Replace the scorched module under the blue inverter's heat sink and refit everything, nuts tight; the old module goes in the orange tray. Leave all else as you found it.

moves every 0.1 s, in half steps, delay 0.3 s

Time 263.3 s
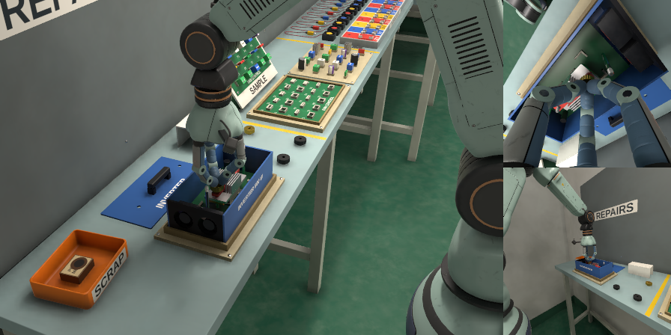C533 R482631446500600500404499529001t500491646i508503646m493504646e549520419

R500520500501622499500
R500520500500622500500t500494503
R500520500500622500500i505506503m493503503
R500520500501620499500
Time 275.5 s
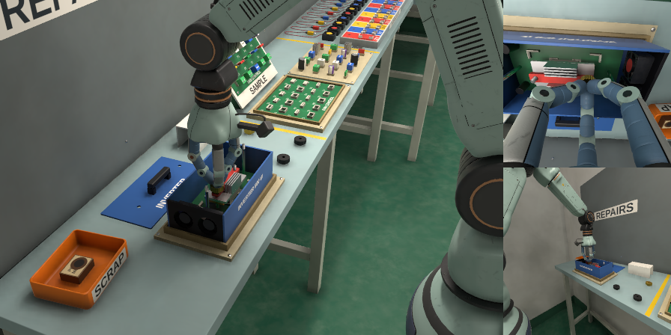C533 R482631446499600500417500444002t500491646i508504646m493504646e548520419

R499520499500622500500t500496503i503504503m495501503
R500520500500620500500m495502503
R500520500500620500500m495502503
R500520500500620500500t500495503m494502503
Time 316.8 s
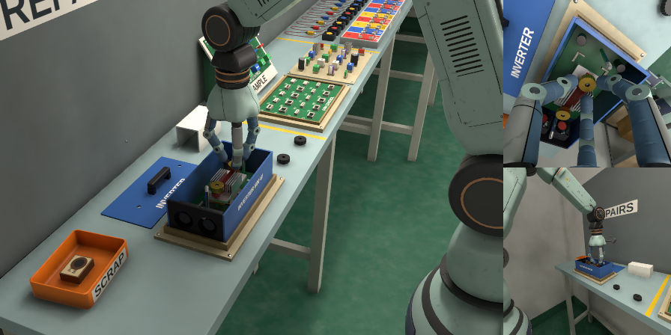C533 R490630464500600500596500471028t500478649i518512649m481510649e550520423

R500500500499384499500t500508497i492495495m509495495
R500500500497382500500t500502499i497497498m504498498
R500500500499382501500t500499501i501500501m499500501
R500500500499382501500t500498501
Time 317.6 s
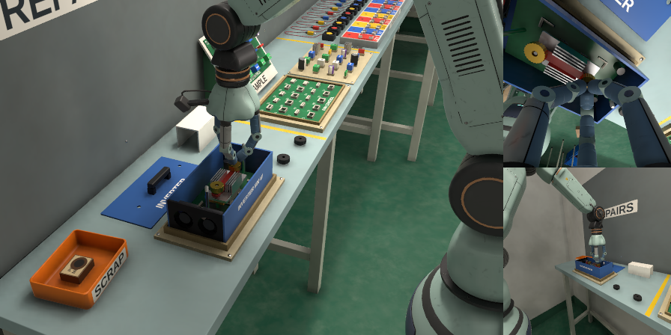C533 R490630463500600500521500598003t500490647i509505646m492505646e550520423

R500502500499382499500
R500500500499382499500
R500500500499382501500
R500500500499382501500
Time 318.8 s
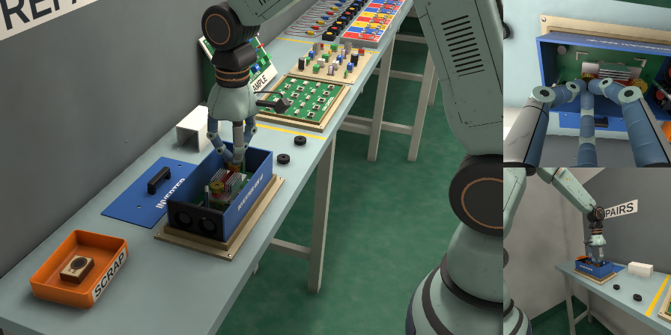C533 R490630464500600500436500424004t500490647i509505646m492505646e550520423

R500502500499384499500
R500508500499402501500
R500514500499428501500
R500518500500486500500
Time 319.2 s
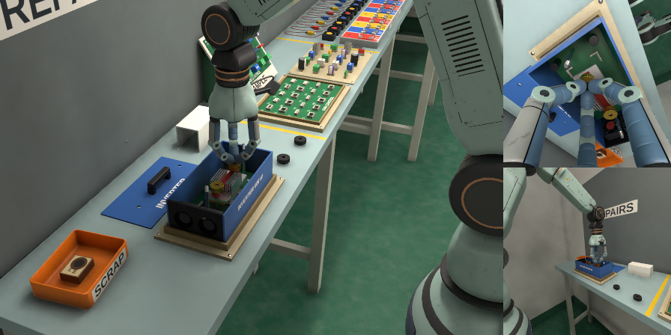C533 R490630464500600500519500402004t500490647i509505646m492505646e550520423

R501518499500544500500
R501520499500584500500
R503520500500606497500t500498501
R501518499500616497500m498499501
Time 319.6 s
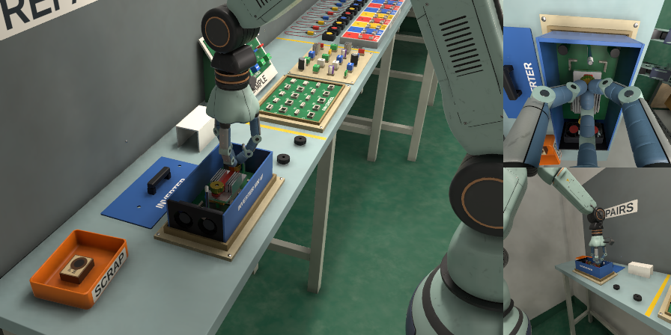C533 R489631464500600500562500422003t500491646i509505646m492505646e549520424

R501518499499618499500i500501502
R501518499499618499500t500501500i497499499m502498499
R501518499499616499500t500505498i492496496m507495496
R500518500500616497500t500509496i488494493m512493493
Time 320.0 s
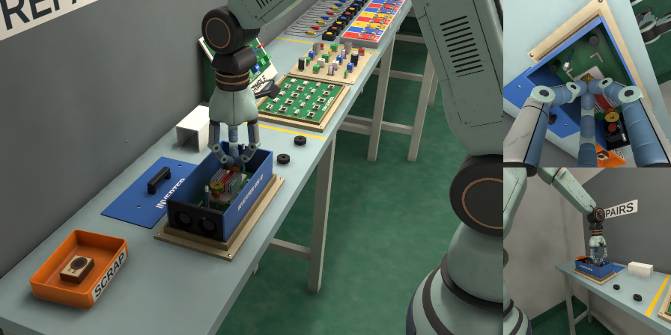C533 R489632464500600501496501400003t500491646i509504646m492505646e549520424

R500518500500618500500t500508496
R499516499500618500500
R499516499500616500500
R497516500499616499500
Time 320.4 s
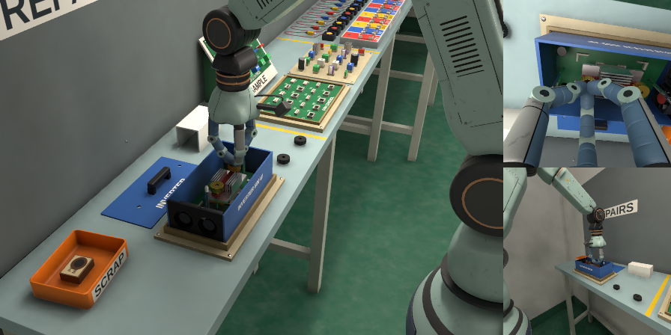C533 R490632464500600500422500438000t500493645i507503645m494504645e549521424

R497516500500616500500
R497516500500618500500
R500516500500618500500
R499516501500618500500
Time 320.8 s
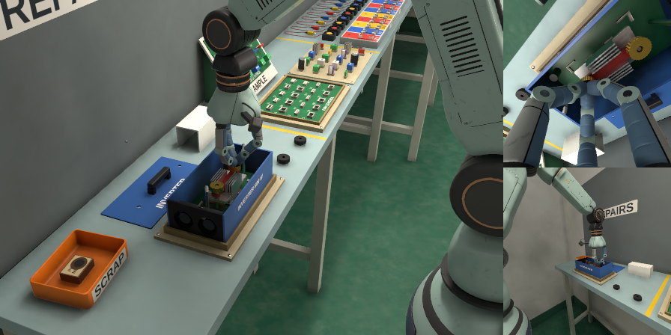C533 R490632464500600500402500518000t500493644i507503644m495504644e549521424

R499516501500616500500
R500516500500618500500
R500516500501618499500
R500516500501618499500
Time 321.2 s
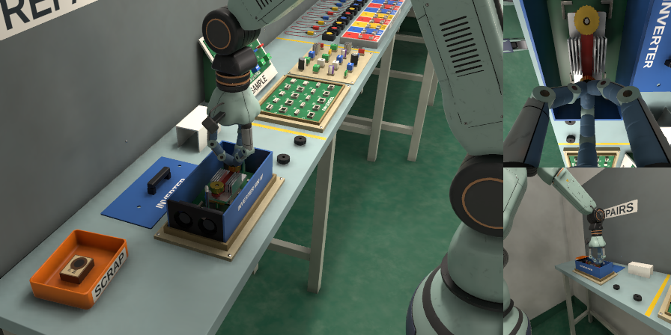C533 R490632464500600500450500587000t500493644i507503644m495504644e549521424

R499516501500614500500
R499516501500598500500
R499516501501576499500
R500516500501544499500
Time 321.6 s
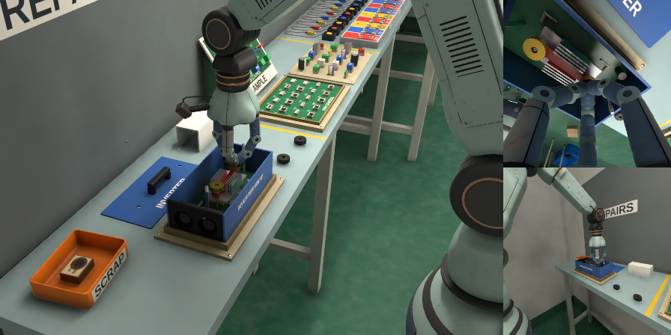C533 R490632463500600500533500594000t500494644i507503644m495504644e549520424

hold
hold
R500516500499502499500
hold
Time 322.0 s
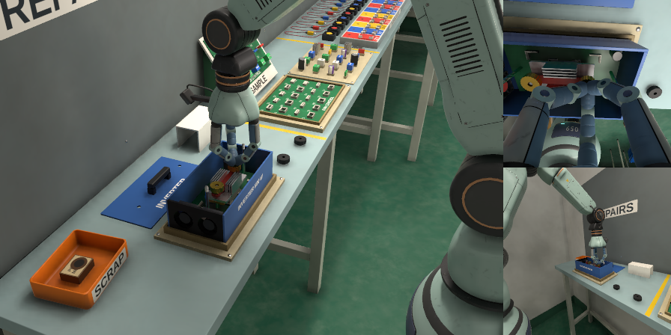C533 R490632463500600500578500563000t500494644i507503644m495504644e549520424

hold
R500502500i490495494
R500490500500496500500t500502499i494498497m505496497
R499488501500462500500t500492501i505503500m494503500
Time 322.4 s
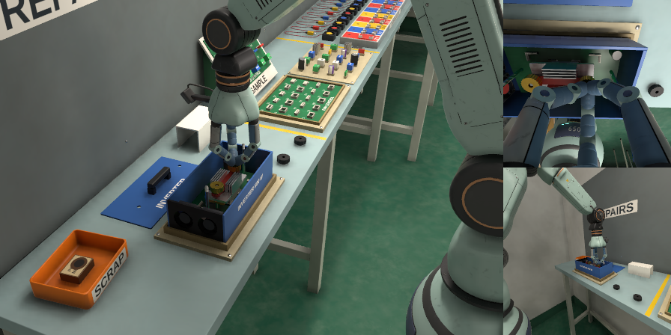C533 R490632464500600500578500562000t500494644i507503644m495504644e549521424

R500492500500424500500t500486502i512507502m487507502
R500498500500406500500t500487502i512508502m487507502
R500500500500402500500i509506502
R500500500500402500500
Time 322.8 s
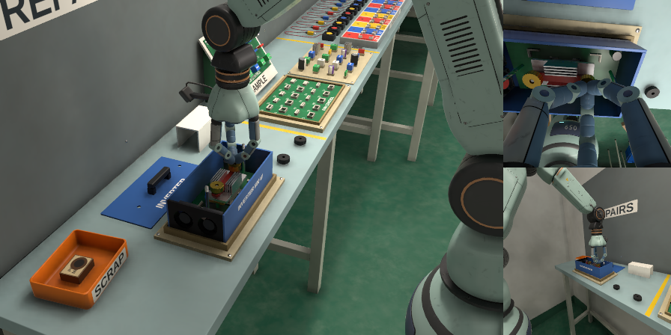C533 R490630464500600500570500571000t500491645i507503645m494504645e550520423

R500500500499402499500t500499500
R500500500499402499500
R500500500499404501500
R500500500499404501500
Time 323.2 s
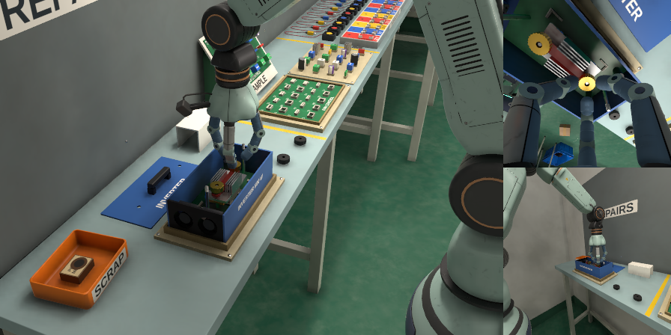C533 R490630464500600500506500600027t500479647i519511647m481511647e550520423

R500500500500402500500
R499502501500402500500
R500502500499402499500
R500500500499402499500
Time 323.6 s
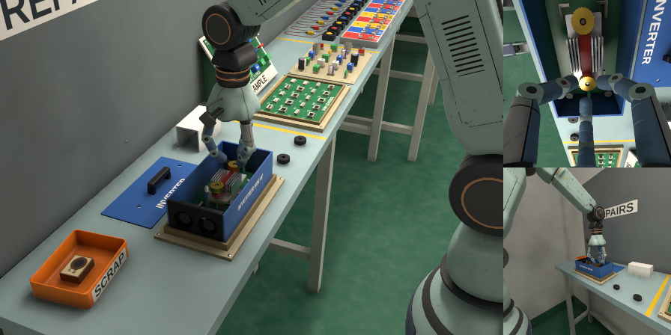C533 R490630463500600500437500578027t500478647i519511647m481508646e550520423

R500500500499400501500
R500502500499402501500
R500500500500404500500
R500500500500404500500
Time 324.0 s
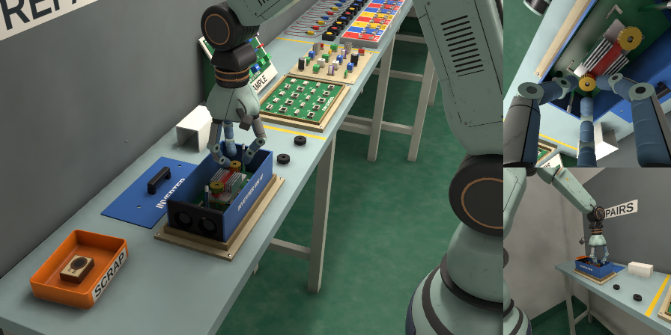C533 R490630464500600500401500515028t500478647i519511647m481511647e550520423

R500500500500402500500
R500500500500402500500
R500502500500410500500
R500510500500442500500
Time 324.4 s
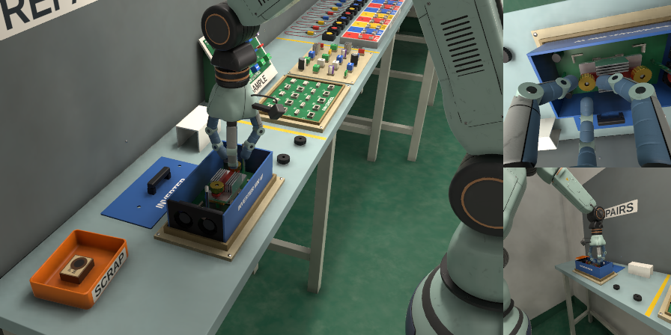C533 R490630464500600500416500445028t500478647i519511647m481511647e550520423

R500518500t500506500i495497500m505497500
R500514500t500503499i497498499m503498499
R500504500t500511495i486492493m514493493
Rt500512494i485491491m515491491
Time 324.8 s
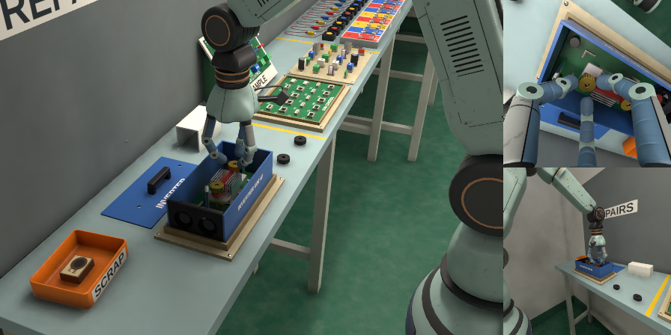C533 R490631464500600500463500407028t500478647i519511647m481511647e549520424

Rt500506497i492496496m508496496
Rt500500501i496498499m505498499
Rt500501500i495497498m506497498
Ri494497497m507497497
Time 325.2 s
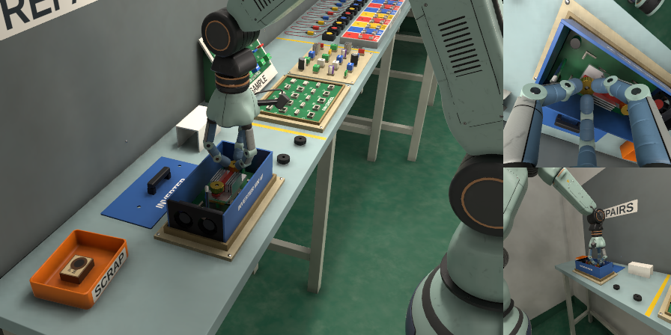C533 R490633463500600500464500407012t500487643i512507644m487507644e549521424

Rt500503499i493496496m508496496
Rt500504498i492496495m509496495
Ri491495495m510495495
Rt500505497i490494494m511494494
Rt500506497i489494493m512494493
Rt500507497i488493493m513493493
R500510500t500508496i487493492m514493492
R500516500i486492491m515492491
R500524500t500509495i485492490m516491490
R501530501t500510495i484491490m517491490
R501536501t500511495i482491490m517490490
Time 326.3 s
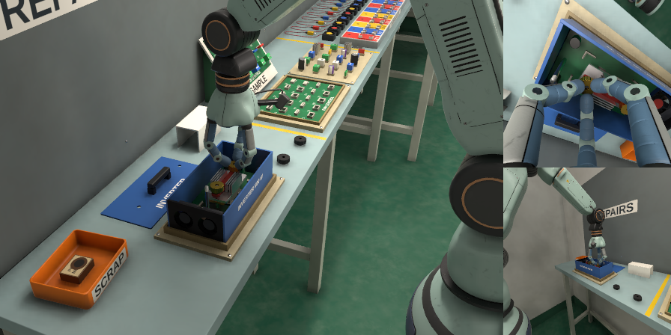C533 R490633463500600500464500407011t500488644i512507644m487507645e549521424

R500540500t500512494i481490489m518490489
R500540500497512497500m519489488
R500540500497526497500t500513493i479489487m520488487
R500540500499538499500
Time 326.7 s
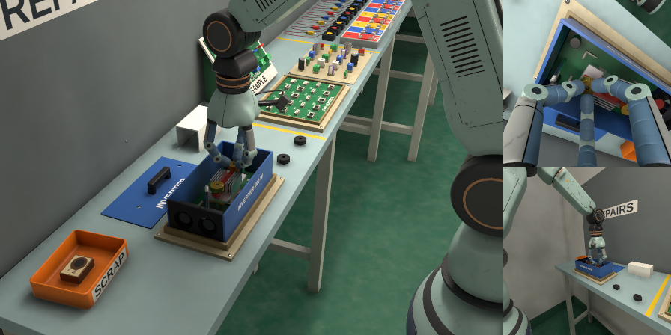C533 R490633464499600501464501407012t500488643i513507644m488507644e549521424

R503540500499546499500t500514493i477489486m520487486
R503540500499550499500t500515492i476488485m521486485
R501540499499552499500
R501540499499552499500t500516492i474487484m523485484
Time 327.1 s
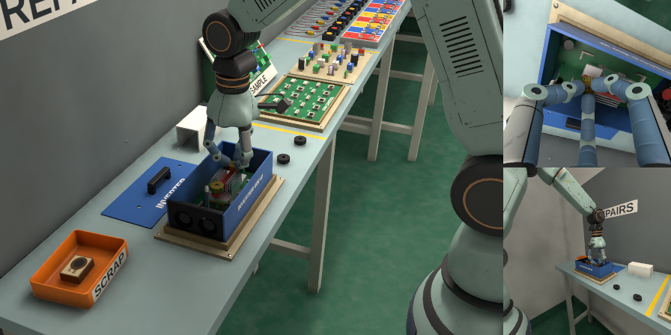C533 R489633464499600501445500416012t500488643i514506643m489508643e548521424

R501540499497552497500t500517491i472487483m523484483
R503540497497552497500
R497502500500484500500
R497502500
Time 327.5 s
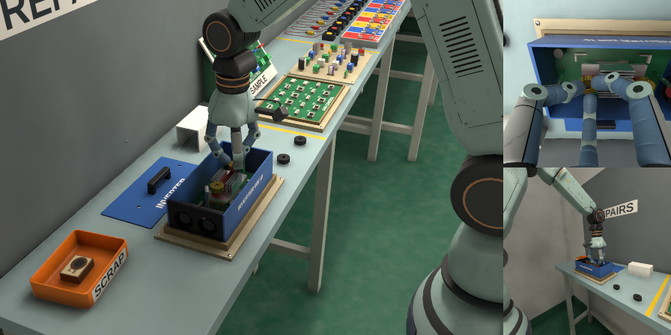C533 R489633464499600501418500442013t500488643i517504644m491510643e548521424

Ri471489481m522482481
hold
hold
R500502500t500517490i474489482m522485482
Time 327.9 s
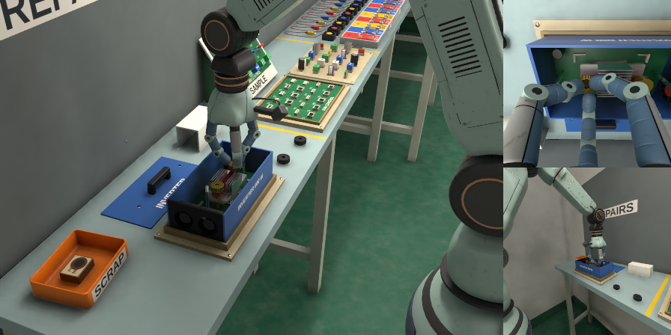C533 R489633464500600501420500440012t500487644i515503645m490509645e549521424

R503498500t500508495i484495491m511490491
R504490498t500496501i498503499m497498499
R503482497t500491503i505506502m491502502
R498472496501508501500t500489504i506508503m491502502
R495474490500520500500t500493502i506506503
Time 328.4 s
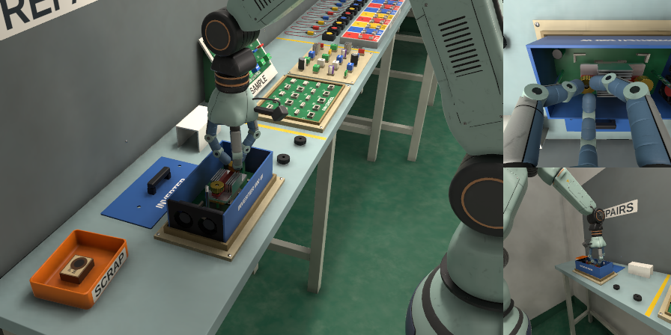C533 R489632464500600501420500440012t500487644i515503645m490509645e549521424

R489482474500548500500m497502501
R482490460500574500500
R479496451499586499500
R479500451499590499500
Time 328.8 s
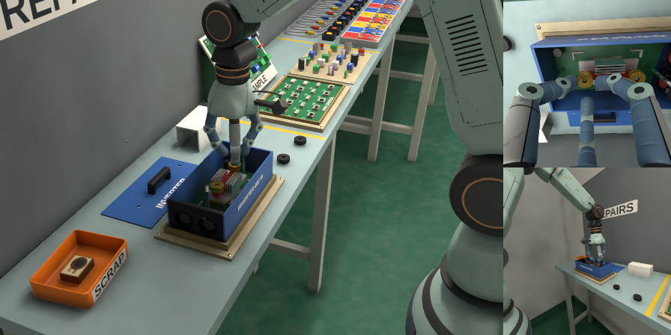C533 R489628462499600501416500445027t500478647i519510647m482510646e551519422

R481506453500588500500
R484510456499580501500
R489518471499554501500
R494524486500526500500
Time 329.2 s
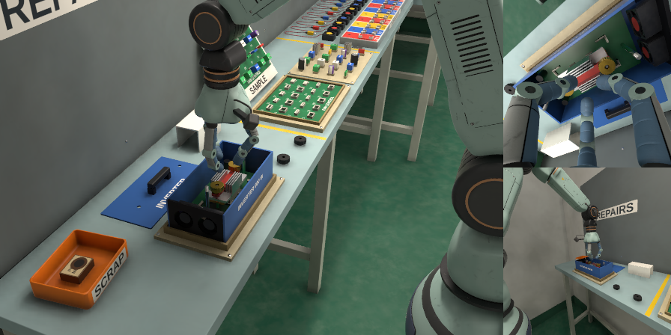C533 R485626453500600501400500503028t500478646i519511647m481511647e551519420

R498524496
R501522499500502503500t500505500i495497500m505497500
R500514500t500504500i497498499m503498499
Rt500510496i487492494m513492494
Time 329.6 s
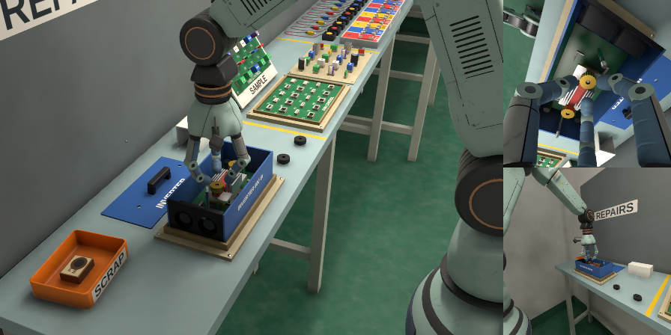C533 R482630446500600501410500543028t500478646i519511647m481511647e549519419

Rt500504500i499500500m500499500
Rt500501500i499500500m501500500
Rt500502499i496498498m504498498
Rt500504498i493496497m507497497
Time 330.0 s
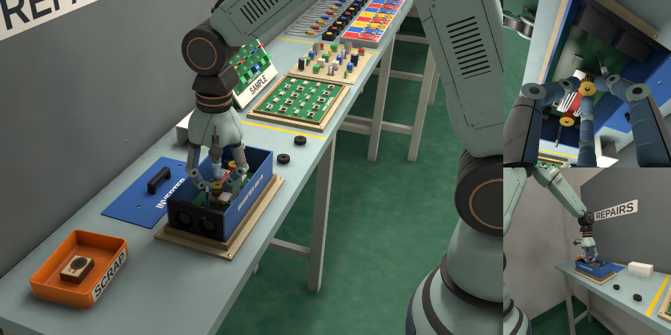C533 R482633446499600501410499544020t500482646i515509646m484509646e548520419

Rt500505498i492495497m508496497
Rt500505499i492496497m508496497
Rt500504499i491495496m510496496
Rt500505498i490495495m511495495
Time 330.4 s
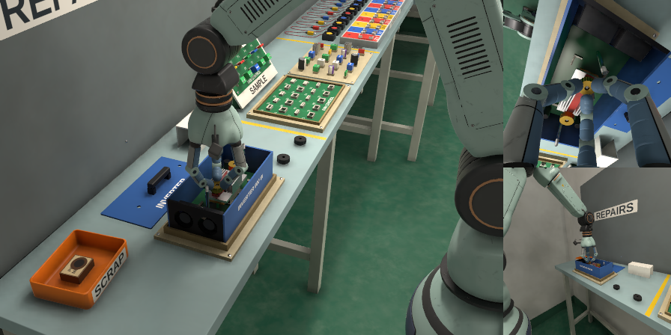C533 R482633446499600501410498544013t500486644i512507645m486507645e549520419

Rt500505497i489494494m512494494
Rt500506497i488493493m513494493
Rt500507496i487493492m514493492
hold
Rt500509495i485492491m516492491
R503510500i484491490m517492490
R503518500t500510494i483491489m518491489
R503524500
R503530500t500512494i481490488m519490488
R503536500t500513493i480489487m520489487
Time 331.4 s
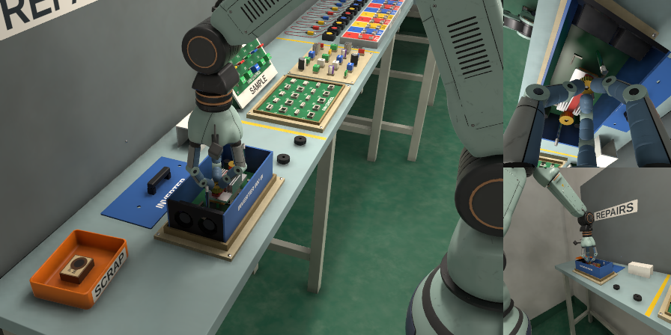C533 R482632446498600501410498544011t500488644i512507645m487507645e549520419

R503540500500502497500i479489487m521489487
R503542500498512496500t500514493i478488486m522488486
R501542499498526496500t500515492i477488485m523488485
R501540499500542497500t500516492i476487484m524487484
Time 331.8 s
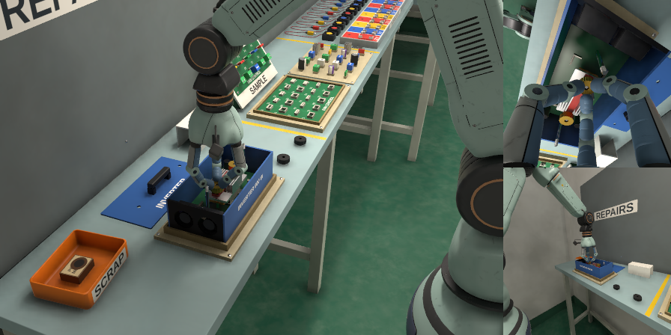C533 R482633446498600501410497544012t500488643i512507644m487507645e548520419

R501540499499552499500
R501540499499554499500t500517491i474487483m525486483
R501540499498554496500t500518490i473486482m525485482
R500540497498556496500i472486481m525484481
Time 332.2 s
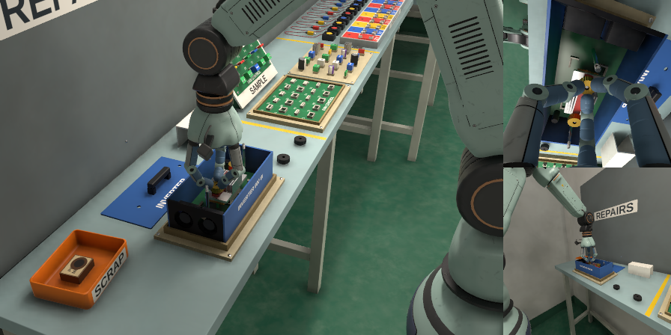C533 R482633446498600502423497564012t500488643i513506644m488507644e548520419

R500540497500556497500
R500540497499556499500
R499540499499556499500
R499540499500556497500
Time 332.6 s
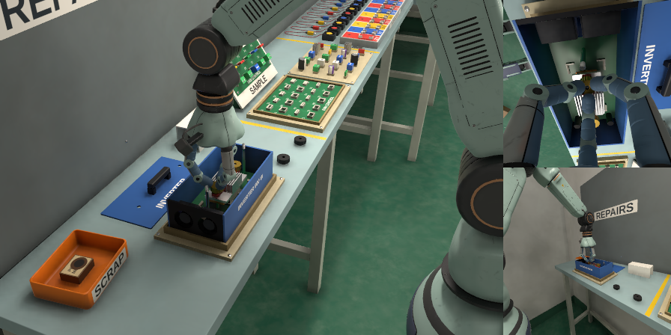C533 R482633446498600501455498589011t500488643i514505644m489509644e548520419

R499540499498556496500
R499540499498558496500
R499540499500558497500
R499540499499556499500
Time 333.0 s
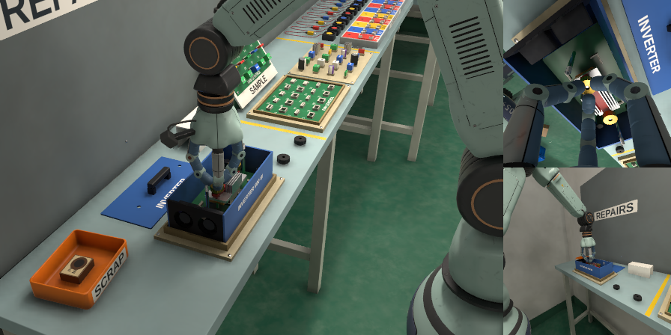C533 R482633446498600501494498600011t500488643i515504644m489509644e548520419

R499540499499554499500
R499540499498542496500
R499540499498528496500
R500540500498522496500
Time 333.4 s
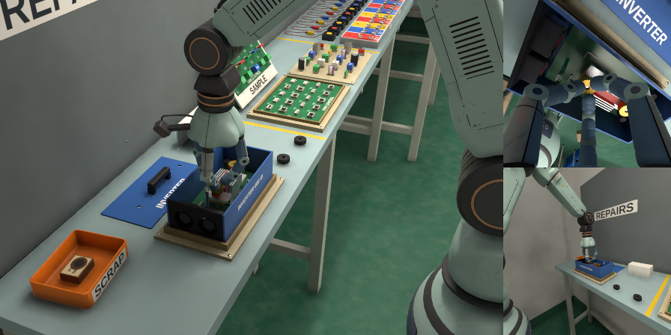C533 R482633446497600501535500594011t500488643i515504644m489509644e548520419

R500540500498520496500
R500540500498520496500
R500540500499520499500
R500540500499520499500
